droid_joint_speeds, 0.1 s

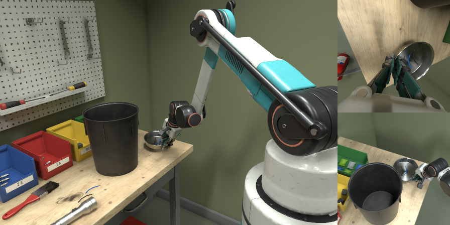R joints 78 67 155 7 64 74, 223 -739 38, 21 -41 -89, 40 -79 46, 7. Torso joints 342. Camera 392 427 658, -15 -92 -35, -98 17 -3

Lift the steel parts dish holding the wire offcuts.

[0.00, -0.01, 0.00, 0.00, 0.00, 0.00, 1.00, 0.000]
